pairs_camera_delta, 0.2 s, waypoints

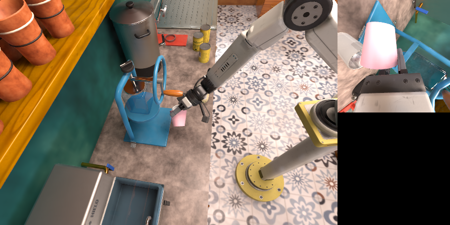R 23 5 730, -71 59 39, -40 13 -91, 15. Camera 1566, -8 -52 -85

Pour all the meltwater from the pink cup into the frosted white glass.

position x=+0 y=-3 z=+1 rotation rx=-3.6 ry=+0.1 rz=+0.3 grip=-5
